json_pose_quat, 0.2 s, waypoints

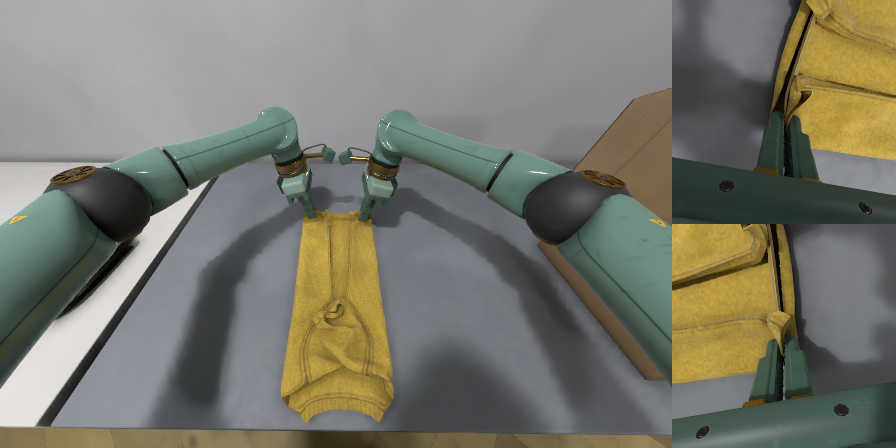R 639 -70 33, -8 23 -97, 100 1 -8, 4. L 646 62 37, -7 -25 -97, -100 0 7, 4. Base. Head 0 45. Camera 217 0 424, 71 0 -71, 0 -100 0
{"right": {"position": [0.639, -0.070, 0.033], "rotation": [0.112, -0.703, -0.700, -0.055], "gripper": 0.004}, "left": {"position": [0.646, 0.062, 0.037], "rotation": [0.114, 0.705, -0.697, 0.065], "gripper": 0.004}, "base": [0.000, 0.000, 0.000], "head": [-0.001, 0.786]}

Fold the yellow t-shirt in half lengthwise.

{"right": {"position": [0.626, -0.070, 0.059], "rotation": [0.111, -0.703, -0.700, -0.053], "gripper": 0.000}, "left": {"position": [0.632, 0.062, 0.064], "rotation": [0.114, 0.705, -0.697, 0.064]}, "head": [0.013, 0.781]}
